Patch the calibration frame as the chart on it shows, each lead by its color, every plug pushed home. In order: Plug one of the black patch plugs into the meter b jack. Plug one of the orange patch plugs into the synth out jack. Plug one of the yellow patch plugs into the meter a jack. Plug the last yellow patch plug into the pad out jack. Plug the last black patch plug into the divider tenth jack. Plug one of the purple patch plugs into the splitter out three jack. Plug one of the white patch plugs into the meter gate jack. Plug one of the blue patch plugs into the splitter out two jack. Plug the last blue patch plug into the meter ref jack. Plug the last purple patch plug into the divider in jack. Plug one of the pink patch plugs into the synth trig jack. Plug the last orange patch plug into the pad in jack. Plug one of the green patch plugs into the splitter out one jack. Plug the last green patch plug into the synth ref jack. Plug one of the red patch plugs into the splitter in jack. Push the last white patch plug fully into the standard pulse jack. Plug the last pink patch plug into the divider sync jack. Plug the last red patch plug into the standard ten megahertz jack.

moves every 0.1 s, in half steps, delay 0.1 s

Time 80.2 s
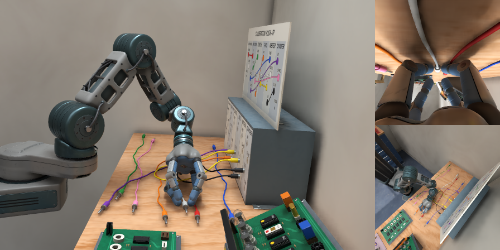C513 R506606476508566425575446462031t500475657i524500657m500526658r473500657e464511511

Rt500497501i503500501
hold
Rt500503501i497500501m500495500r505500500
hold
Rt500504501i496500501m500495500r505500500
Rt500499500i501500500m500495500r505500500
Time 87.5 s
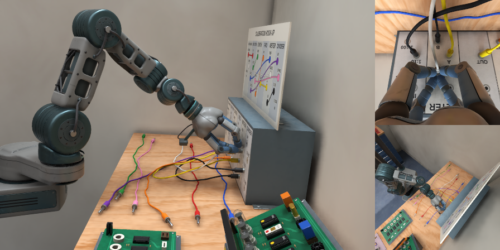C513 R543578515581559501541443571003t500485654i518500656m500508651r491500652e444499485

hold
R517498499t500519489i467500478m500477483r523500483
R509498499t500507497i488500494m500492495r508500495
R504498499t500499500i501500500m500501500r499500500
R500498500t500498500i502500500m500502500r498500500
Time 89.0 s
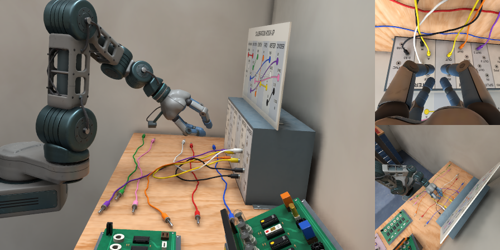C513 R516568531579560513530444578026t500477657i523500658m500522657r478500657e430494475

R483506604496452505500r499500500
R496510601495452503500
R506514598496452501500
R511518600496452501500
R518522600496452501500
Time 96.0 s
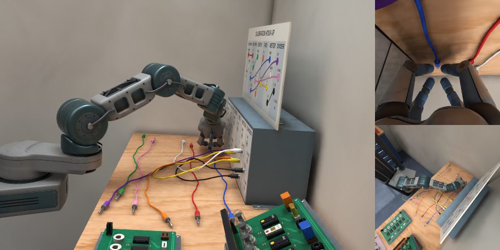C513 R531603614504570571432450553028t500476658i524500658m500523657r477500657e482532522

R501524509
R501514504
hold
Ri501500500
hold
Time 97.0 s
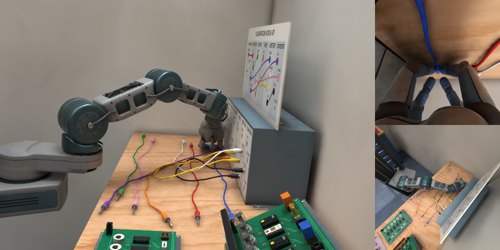C513 R532606616502571571431450552021t500480657i521500657m500520657r480500657e484537524

Rt500509496i487500494m500488494r512500494
Rt500515492i477500488m500479488r521500488
Rt500516491i475500486m500479487r521500487
Rt500513493i480500488m500489493r511500493
Rt500507497i488500494m500498499r502500499
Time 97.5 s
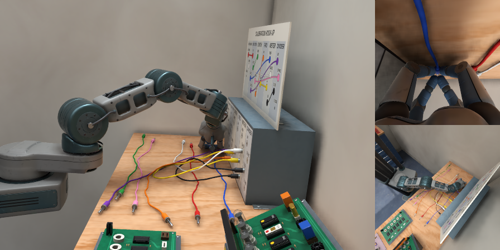C513 R531607616502571571431450552008t500482656i518500656m500510652r491500652e484537525

Rt500505498i491500496m500501501r499500501
hold
Rt500506497i490500495m500498499r502500499
R500498500t500507497i489500495r503500498
R500492500
R499482502
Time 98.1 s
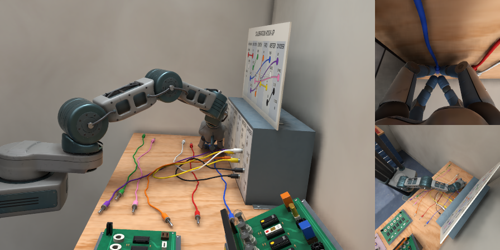C513 R531607616502571571431450552011t500481656i519500656m500511653r489500653e484537524

R498470499
R491456495500502500500
R483446488500506500500
R478448483498520499500
R478456477498534499500t500508496i487500494m500496498r504500498
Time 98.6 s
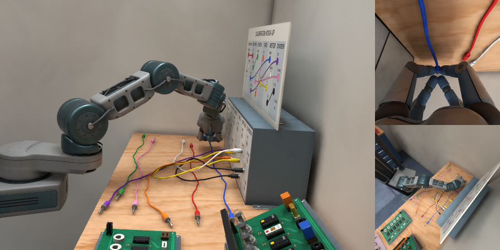C513 R529596614505571571433450555011t500481656i519500656m500511653r489500653e481530522

R479466473498542499500
R482474471498546501500t500510495i484500492m500493496r507500496e434444478
R485482474498548501500t500512494i482500490m500491494r509500494
R487484475498550499500t500513493i479500488m500488493r512500493
R489486476498550499500t500515492i477500486m500486491r514500491
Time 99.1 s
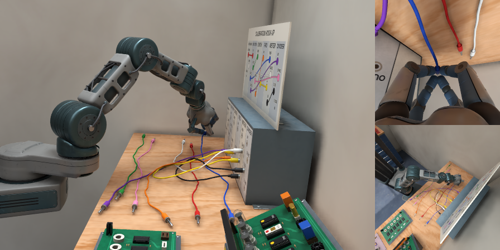C513 R525589607531572563460450577009t500482656i518500656m500510652r490500652e465514516

R488488478498550499500t500517491i474500484m500484490r516500490
R492490479500550500500
R492492479500550500500
R494494479498550499500t500516491m500485490
R496496480498550499500
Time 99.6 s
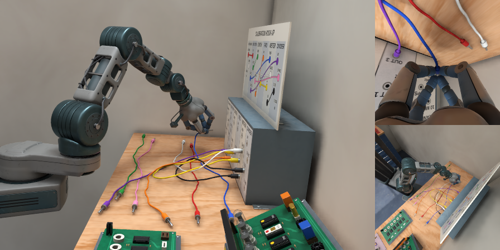C513 R524586600555572543497450587007t500483656i518500656m500509652r491500652e453507519

R498496480498550499500
R500498479500550500500
R504500480500550500500
R508502480498548501500
R518506476498542501500
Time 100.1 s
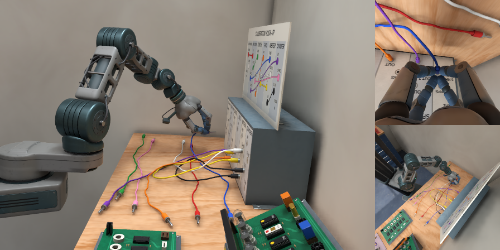C513 R524586594568572515534450580007t500483656i518500656m500509652r491500652e447508530

R526510477500534500500
R537512480500520500500t500514492i478500487m500488492r512500492
R539512489t500508496i486500493m500496498r504500498
R527508494t500506498i490500495m500499500r501500500
R511502499
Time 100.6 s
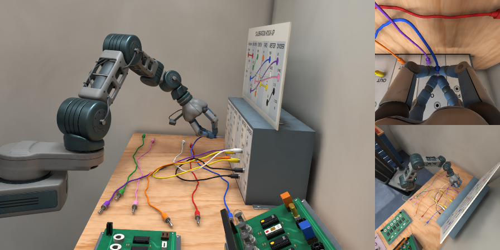C513 R532588588569572501550451571009t500482656i518500656m500510652r490500652e450512538

Rm500498499
hold
hold
R506502500
R512502502500502500500
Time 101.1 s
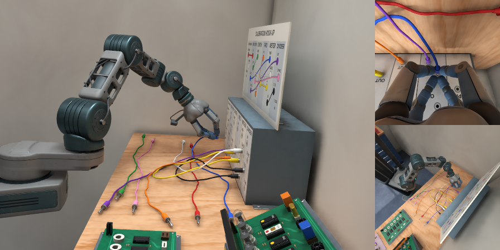C513 R533588589569572501550451572011t500481657i518500656m500511653r489500653e451513538

R516502501
R516500501
R516498501
R515500500
R508500500
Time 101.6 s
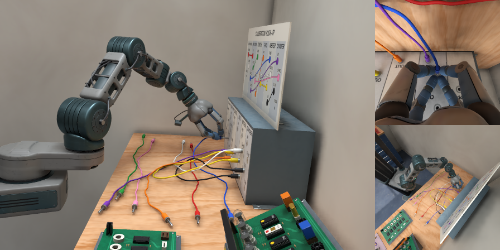C513 R537588589569572500551451571011t500481657i518500656m500511653r489500653e453514539

hold
hold
R500500500
hold
R502500501t500511494i484500492m500492495r508500495
R504500501t500513493i482500490m500490494r510500494
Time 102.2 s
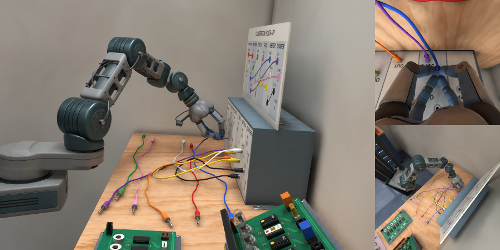C513 R538589589569572500551451571011t500481657i518500656m500511653r489500653e454514539

R508500500501500498500m500490494r510500494
R513498500499500496500i481500490
R517498499501500490500t500513493i479500489m500488493r511500493e504512501
R519500500501500484500t500516491i475500485m500484490r516500490
R521500498500500479500t500520488i471500481m500481486r519500486
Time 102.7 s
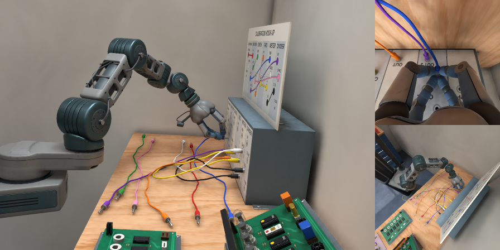C513 R540589589571570500549450571008t500482656i518500656m500510652r491500652e454516540

R523500501500500479500t500522487i467500477m500477483r523500483
R527498500501500482500t500525484i463500473m500473479r527500479
R532498499503500484500t500527482i462500469m500470475r529500475
R523500499502500488500t500526483i463500471m500471476
hold
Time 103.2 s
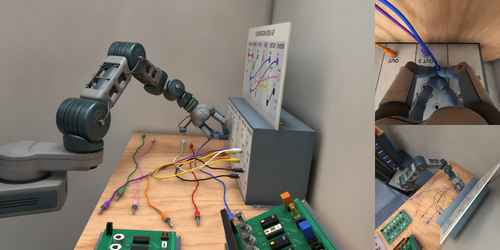C513 R543588589580560501541444572006t500484655i515500655m500509651r492500651e454518542

Rr529500476
hold
hold
R508500500t500523485i466500474m500474479r526500479
R504500499t500511494i481500489m500489493r511500493
R502500499t500497501i502500500m500508503r491500503
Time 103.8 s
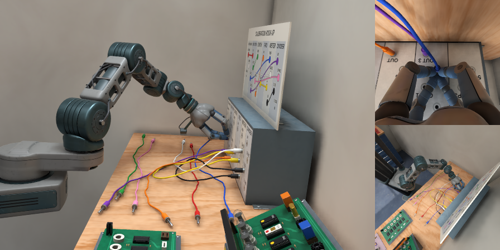C513 R543588589581558501540443572006t500484655i515500655m500509651r492500651e454519542

R502500499501502498500t500491503i510500503m500516506r484500506
R496504499499502502500t500490503i511500503
R490506499500500506500t500491502i511500503m500514505r486500505
R488508498500500508500t500495502i505500502m500513505r487500505
R486506498499500510500t500501500i501500500m500511503r489500503
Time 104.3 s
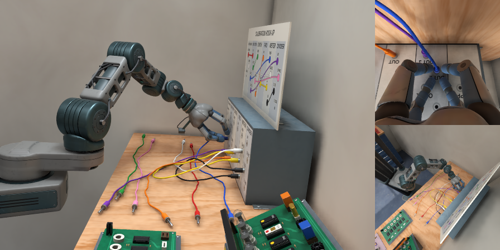C513 R541589589580560501541443571029t500473658i526500658m500521656r479500656e453518542

R485508500501500511500i498500500m500508503r492500503
R484506499501500509500m500501500r499500500
R490502499500500506500m500497499r503500499
R496500501m500496499r505500499
Rm500497499
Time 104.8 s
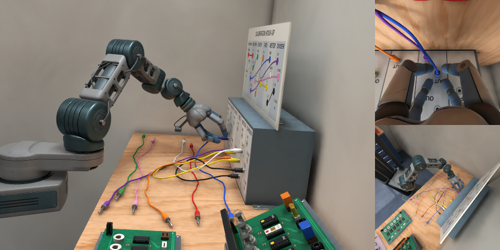C513 R538590589576565501545446571034t500475658i525500658m500528658r472500658e452516540

hold
R500500500
Rt500511500i494500500m500489500r506500500
hold
R501500498t500506500i494500500m500495500r506500500
Rt500503500i494500500m500496500r506500500
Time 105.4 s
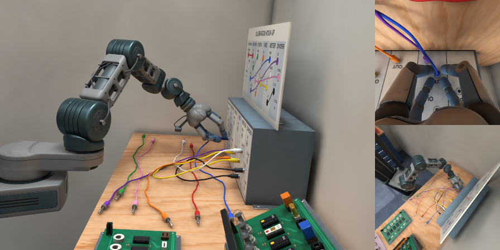C513 R538590589576566501545447571017t500483658i521500658m500519658r479500658e452516540

Rt500505498i493500497m500494497r507500497
Rt500510495i488500493m500487493r512500493
Rt500500499i499500500m500500501r501500500
Rt500499500
Rt500502499i498500499m500501501r498500501
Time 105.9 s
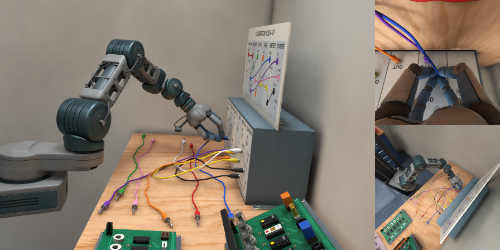C513 R538591589575566501545447571006t500486657i515500657m500512655r488500655e452516540

Rt500506498i492500496m500494497r505500497
hold
Ri495500498m500497498r503500499
R504498501m500497498
R514496502m500498499r501500500
R521496500t500504498i496500498
R525498501
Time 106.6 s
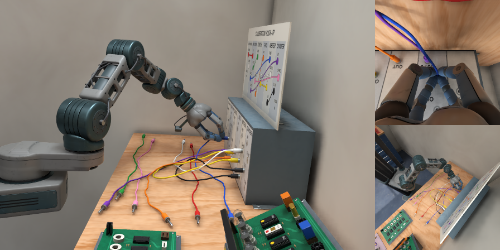C513 R538590589575566501546447572007t500486658i515500657m500512656r488500655e453516541

R523498501
Ri495500498
Rt500508497i493500497m500496498r503500498
Ri492500496m500495497r504500497
Rt500509496i491500496r505500497
Ri492500496r504500498
R511500499t500504498i496500498m500500499r499500500
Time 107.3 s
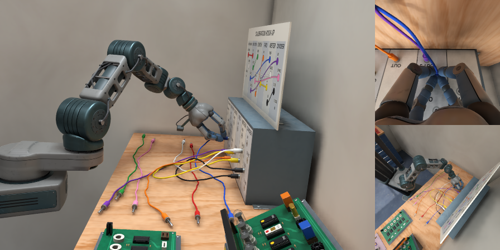C513 R540590589575566501546448572007t500484658i515500657m500511655r489500655e454517541

R504500499t500496499i505500500m500509502r491500502
R502500499t500491500i511500501m500515503r486500503
R498498499501500498500t500490500i511500501m500513502r487500502
R482494497i508500501
R467486492t500497500
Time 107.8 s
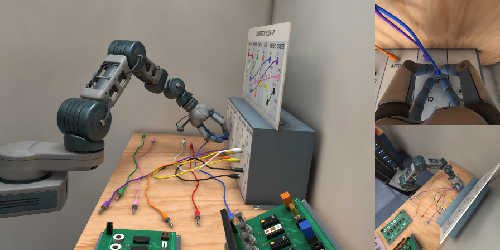C513 R540590589576566501545447571030t500475657i525500658m500524657r476500657e453517541

R454478480i501500500
R446472465501504498500t500501500m500501500
R445466441501512498500
R448462417499522498500
R457462401499534498500
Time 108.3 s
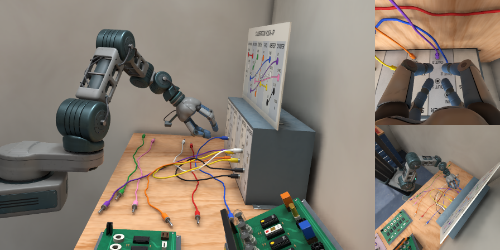C513 R527583579577564498548445569033t500474657i527500658m500526657r474500657e446509533

R464464391499542498500
R474470387499546498500
R481474383499550498500e499496483
R488476383498552499500e508502488
R491480384498552499500
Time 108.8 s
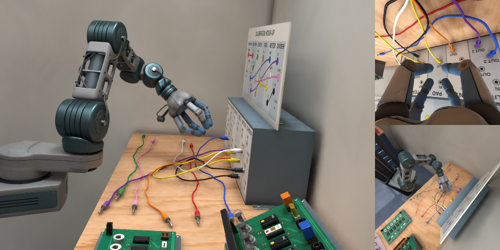C513 R519575550572562469569444547033t500474657i526500658m500526657r474500657e441503525

R495484386498552499500
R499488387498552499500
R504492386498552499500e527494502
R508496385498552499500e530490505
R512500386498552499500e534494506
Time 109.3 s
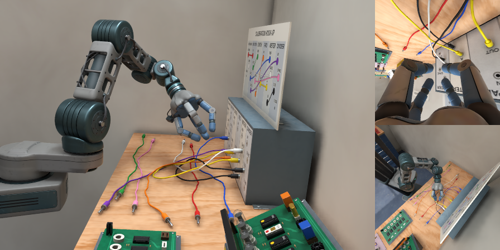C513 R518571519551562440582444512033t500474657i526500658m500526657r474500657e446503522

R515504381500550500500e538500505
R518512380500548500500e548508500
R521520383500546500500e561518493
R529532385500542500500e572528484
R533544391500536500500
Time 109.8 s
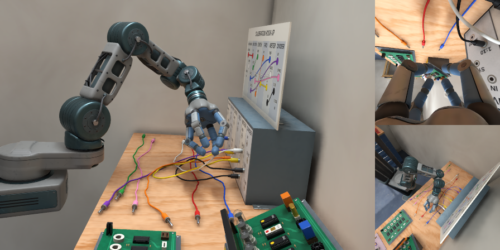C513 R522574488520562424579444476033t500474657i526500658m500526657r474500657e457503521

R538558403498528499500
R540568416498518499500
R541574441
R536572465
R528562483
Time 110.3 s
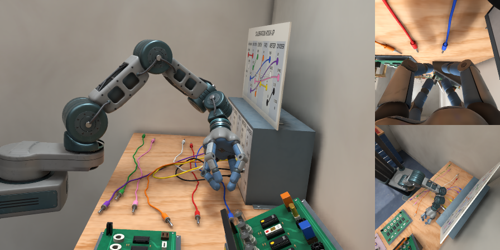C513 R532591466505561421574444462033t500474657i526500658m500526657r474500657e476515515

R523548494
R513526500
R504510501
hold
hold
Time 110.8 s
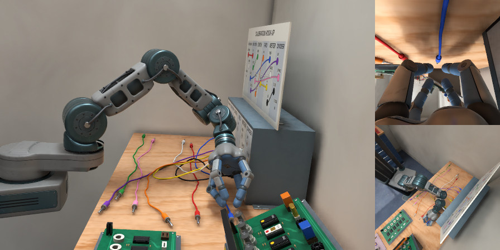C513 R536599465506561421574444462033t500474657i526500658m500526657r474500657e482521515

hold
R502516492502500501500
R507534485
R505536483
R504530489
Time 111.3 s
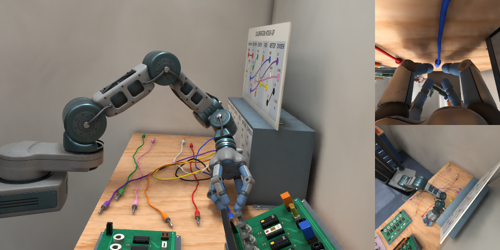C513 R536604463506562422574445462033t500474657i527500658m500526657r474500657e483522514

hold
R501506496
Rt500499500
R499504498
hold
Rt500498501i502500501
Rt500503501i496500501m500495500r504500500
hold
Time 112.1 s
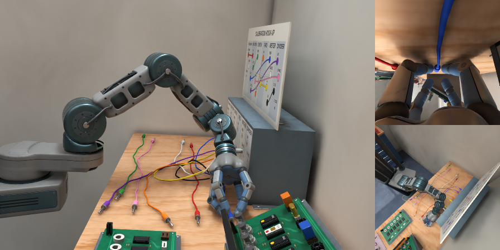C513 R537606462507562422574444462032t500475657i525500657m500526657r474500657e484524513

Rt500504500i495500500m500495500r504500500
Rt500505500i495500500m500495500r505500500
Rt500499500i500500499
Rt500503498i494500497m500496498r504500498
Rt500509495i484500492m500487493r512500493
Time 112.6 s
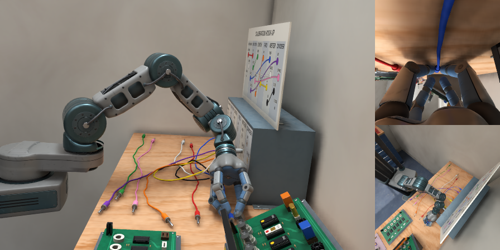C513 R536606462507562422574445462021t500479658i521500658m500519657r480500657e484524513

Rt500516492i476500487m500479488r520500488
Rt500517491i474500485m500480487r520500488
Rm500486491r514500492
hold
Rt500515492
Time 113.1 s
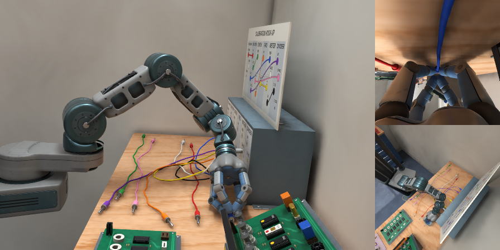C513 R536606462506562422574445462008t500481656i517500656m500509652r490500652e484524513

hold
Rt500516492i475500485m500486491r514500491
R501496498t500517491i474500484m500485490r515500490
R501492498
R500482500
R499472502
R494456505
R488442507500500500500
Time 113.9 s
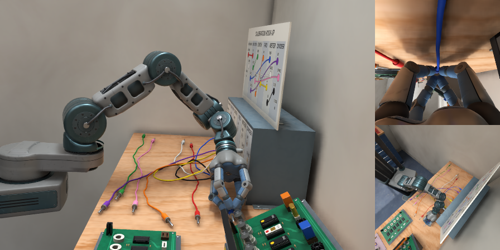C513 R536603462507562422574444462008t500482656i517500656m500508652r490500652e483522513

R482424518500494500500
R477412533500486500500
R475412549500474500500
R474420557500462500500
R476434558502454501500
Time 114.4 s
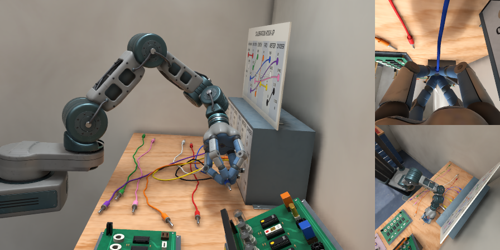C513 R532583469515562423578444470008t500482656i517500656m500508652r490500652e470509513

R481446555501452502500
R484456552499452502500e417462462
R486462552500452500500
R489468551500452500500
R489470551502452501500
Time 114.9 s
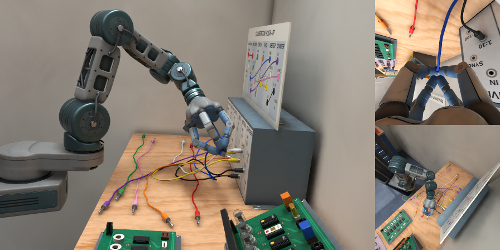C513 R528569484546563437583445506008t500482656i517500656m500508652r490500652e446496505

R491474551502452501500
R494476548500452500500
R496480549500452500500
R497484551500452500500
R497486551500452500500
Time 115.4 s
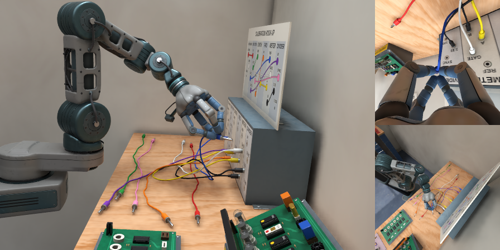C513 R526563498569563463573445541008t500482656i517500656m500508652r490500652e430494491

R500488554499452502500
R505492558501452502500
R510500557502454501500
R518512556502462501500
R527522554500470500500
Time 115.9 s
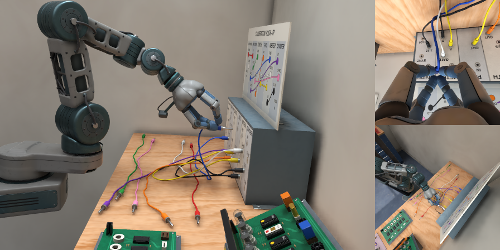C513 R527560513578563495549445568007t500482656i517500656m500508652r490500652e423495480

R531530541
R529532521
R519520508
hold
R501500498
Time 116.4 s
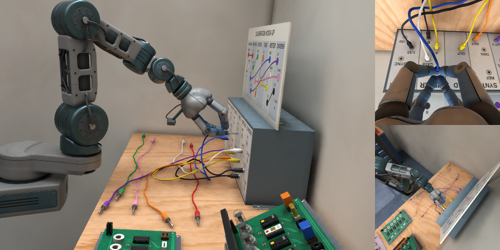C513 R533567523577563505540445574007t500482656i517500656m500508652r490500652e430494485

hold
R500502500500498500500
hold
hold
R504502501502496501500
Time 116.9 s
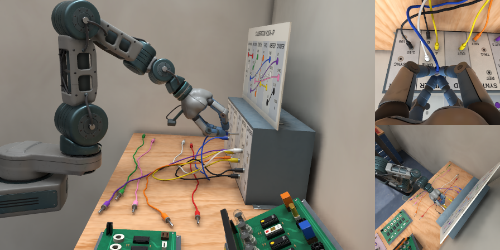C513 R533567522578563506539445574007t500482656i517500656m500508652r490500652e430494485

R508506500501494502500
R513504500499494502500
R516502503
R516500501
R515500498
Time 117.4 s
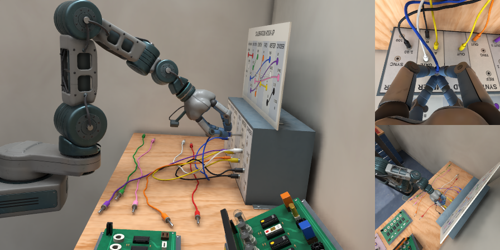C513 R536568523577564509537445575007t500482656i517500656m500508652r490500652e432494485

R511498499
R504500501
hold
hold
R502500501t500524485i463500473m500475481r525500481
R506500500t500527483i460500469m500472477r529500477
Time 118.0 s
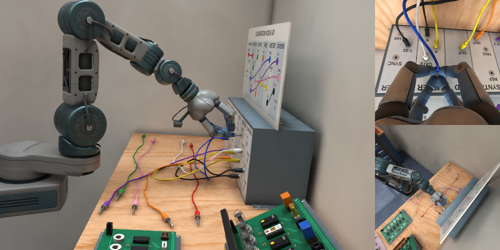C513 R538568523577564509537445575007t500482656i517500656m500508652r490500652e433494486

R511500499501500498500t500527482i460500468m500472476r529500476
R515500500501500496500m500472476
R521498500502500494500
R525498501500500492500
R523500501500500492500
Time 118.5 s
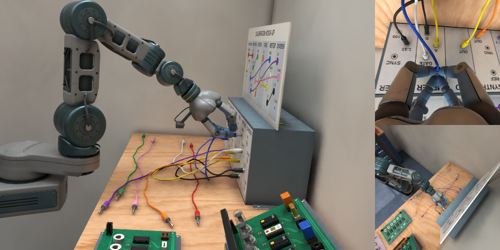C513 R540568523578562509536444575006t500482655i516500656m500507651r491500651e435494487

R527498502501500490500
R532500499
R531500501502502494500
R521498500
R518498501502500494500
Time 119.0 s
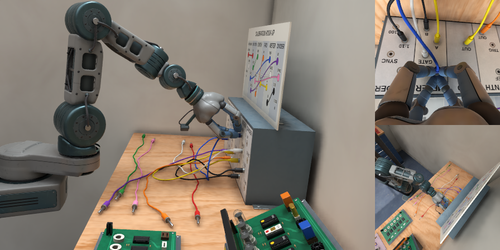C513 R543568523580559509534443575005t500483655i516500656m500507651r491500651e437494488

hold
hold
hold
hold
Re499500523
Re492500533
